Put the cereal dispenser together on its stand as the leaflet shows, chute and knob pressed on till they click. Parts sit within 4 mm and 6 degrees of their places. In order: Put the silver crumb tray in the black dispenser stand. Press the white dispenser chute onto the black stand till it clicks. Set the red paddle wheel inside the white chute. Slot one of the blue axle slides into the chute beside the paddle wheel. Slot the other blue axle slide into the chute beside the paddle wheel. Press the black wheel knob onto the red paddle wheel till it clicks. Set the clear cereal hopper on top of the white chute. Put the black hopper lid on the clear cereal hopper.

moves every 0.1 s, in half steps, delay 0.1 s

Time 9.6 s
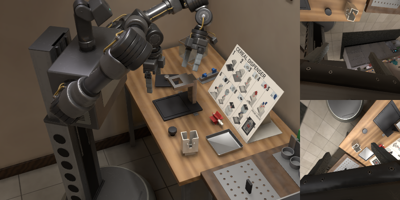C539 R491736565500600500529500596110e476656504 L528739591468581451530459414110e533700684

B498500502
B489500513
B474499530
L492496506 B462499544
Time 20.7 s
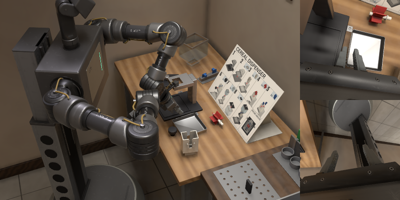C539 R462791554459585534436500423068e482718470 L521819615553582521536500407018e513714621

L524562511
L520552509500498500500
L513532506
L504512502500500500500
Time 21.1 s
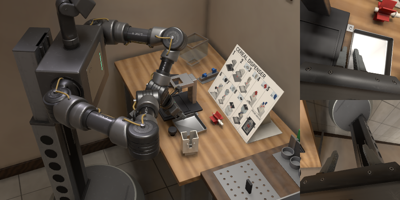C539 R462791554459585534436500423068e482718470 L525830617553582521537500407018e515723624

hold
L498500499500500500482
hold
hold
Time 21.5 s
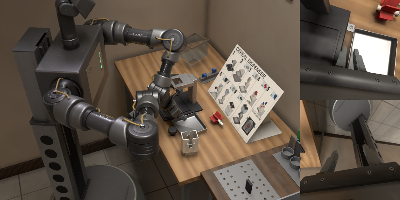C539 R462791554459585534436500423068e482718470 L525831617553582521537500407018e515725625

hold
hold
hold
L499478502503496499500
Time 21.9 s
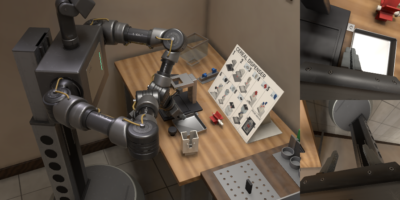C539 R462791554459585534436500423068e482718470 L525831617553582521537499407002e516725625

L493454506503486499500
L473438516500464500500e491448481
L449440530498442499500e482444463
L431452532499428497500e478448453
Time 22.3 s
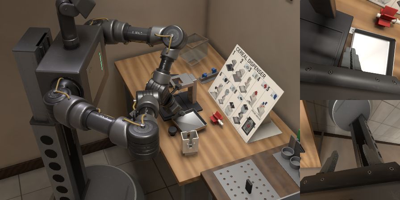C539 R462791554459585534436500423068e482718470 L523824618550582527548500412002e515719623

L419468529499420497500e481470460
L416484521499418497500e490494478
L418498516499418497500e500512496
L432508515499420497500e508520512
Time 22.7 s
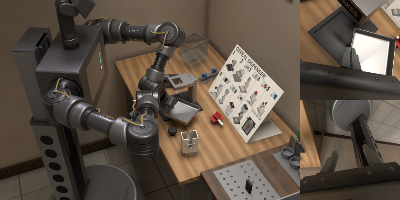C539 R462791554459585534436500423068e482718470 L508817624532582548585498448002e511712616

L444514521499420497500e515522531
L464516532499420497500e521512551
L478518543499422497500e525510571
L491514544499438497500
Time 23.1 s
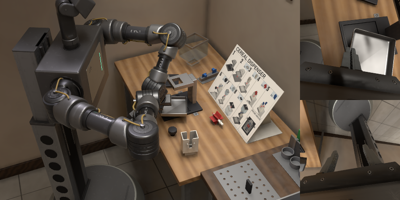C539 R462791554459585534436500423068e482718470 L497819628503581558600496500002e514716621

L499512537501456498500
L502506521501478498500
hold
hold
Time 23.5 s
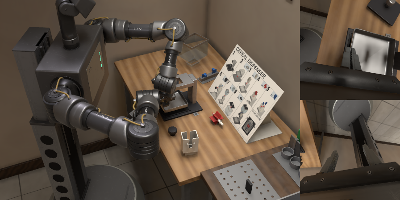C539 R462791554459585534436500423068e482718470 L496822636484581556594495533002e517718633

hold
hold
L501512503497498501500
L501524503
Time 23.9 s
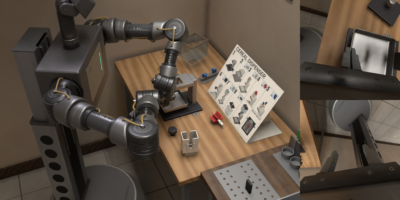C539 R462791554459585534436500423068e482718470 L496822635485582556594495533002e517718633

L501532503497498501500
L500530500
L500520500
hold
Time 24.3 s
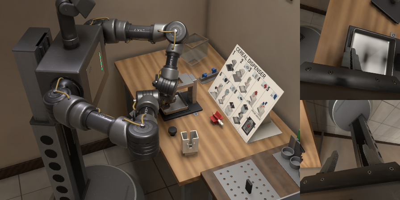C539 R462791554459585534436500423068e482718470 L496827636483582554594497534002e518722635

L500500500
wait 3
L500500500499500502516
hold
hold
